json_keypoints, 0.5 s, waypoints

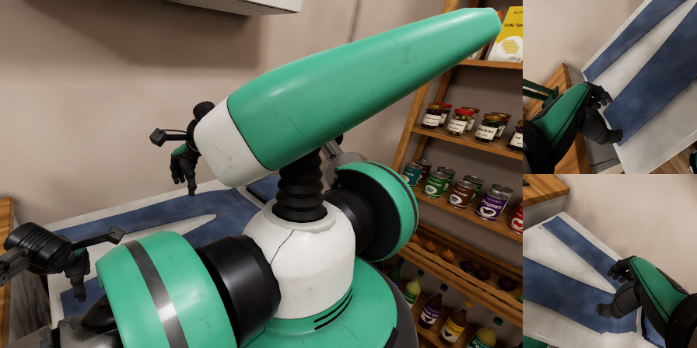R 433 0 1083, 0 0 -100, 100 0 0, 62, tips 15 8 124, 21 85 126, 4 85 125, -12 85 122, -28 93 108. L 405 262 924, 0 0 -100, -98 19 0, 61, tips 15 -8 124, 21 -85 126, 4 -85 125, -12 -86 122, -28 -93 108. Base. Camera -138 250 1420, 67 -60 -44, -64 -76 8
{"right": {"points": [432.7, 0.3, 1203.3, 392.0, 0.4, 1083.2, 473.7, 0.5, 1083.3], "thumb": [15.1, 8.5, 124.3], "index": [21.0, 85.0, 125.5], "middle": [4.0, 85.5, 125.3], "ring": [-12.4, 85.4, 121.7], "little": [-27.7, 92.5, 107.9]}, "left": {"points": [405.4, 262.3, 1044.3, 365.2, 270.0, 924.3, 445.2, 254.6, 924.2], "thumb": [15.2, -8.5, 124.3], "index": [21.0, -84.6, 125.5], "middle": [4.1, -85.4, 125.3], "ring": [-12.4, -85.6, 121.6], "little": [-27.7, -92.8, 107.9]}, "base": [0.0, 0.0, 0.000]}

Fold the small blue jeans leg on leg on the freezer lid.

{"right": {"points": [436.3, -74.6, 1173.2, 405.7, -75.2, 1053.0, 468.0, -75.2, 1053.3], "thumb": [15.6, 22.5, 123.4], "index": [20.9, 73.7, 125.0], "middle": [4.1, 75.8, 124.8], "ring": [-12.4, 77.2, 121.7], "little": [-27.6, 79.3, 109.3]}, "left": {"points": [404.6, 261.5, 1039.2, 371.6, 267.8, 919.2, 437.0, 255.2, 919.1], "thumb": [15.2, -16.2, 124.4], "index": [21.0, -76.4, 125.5], "middle": [4.1, -76.8, 125.3], "ring": [-12.4, -76.9, 121.6], "little": [-27.1, -79.3, 109.4]}, "base": [-0.1, 0.0, 0.000]}
